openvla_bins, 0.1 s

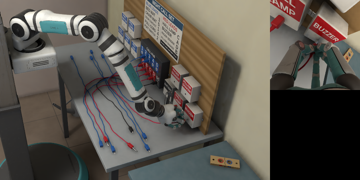R 224 146 1712, 71 32 62, 17 78 -60, 5, tips 0 -9 142, 7 -2 141, 4 7 142, -4 13 144, -11 -11 144. Base. Camera 1201, 5 -80 -60

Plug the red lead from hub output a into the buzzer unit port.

130 128 129 128 128 128 33 128 128 128 128 128 128 128 128 128 128 128 128 128 128 128 128 128 128
